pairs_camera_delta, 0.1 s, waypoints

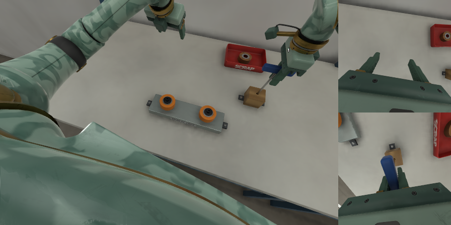R 349 -111 480, 2 49 87, 32 -83 46, 18. L 8 -293 524, 20 2 98, 90 39 -20, 79. Base. Camera 1348, 0 -47 -88

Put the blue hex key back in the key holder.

R: position x=+0 y=+5 z=+9 grip=-18 | L: position x=+0 y=+0 z=+1 | base forward=+0 left=+0 turn_left=+0.0
